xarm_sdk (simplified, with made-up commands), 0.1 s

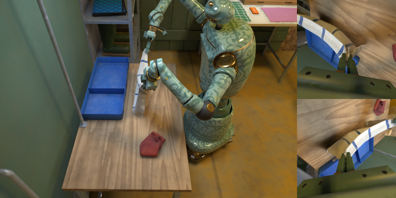R 534 -18 1018, 26 50 -83, 8 84 53, 3. L 543 311 1019, 29 -37 -88, -12 90 -42, 7. Base. Camera 525 1145 1796, 0 -69 -72, -100 0 1
right.set_servo_cartesian([533.8, -17.7, 1018.4, 147.1, 10.0, 167.9])
right.set_gripper_position(22)
left.set_servo_cartesian([542.6, 311.2, 1018.6, -154.4, 12.3, -166.3])
left.set_gripper_position(53)
base.move(0.0, 0.0, 0.0)

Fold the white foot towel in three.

right.set_servo_cartesian([486.5, -17.2, 986.5, 152.0, 6.3, 171.1])
right.set_gripper_position(8)
left.set_servo_cartesian([495.4, 310.6, 986.5, -158.9, 8.1, -170.1])
left.set_gripper_position(55)
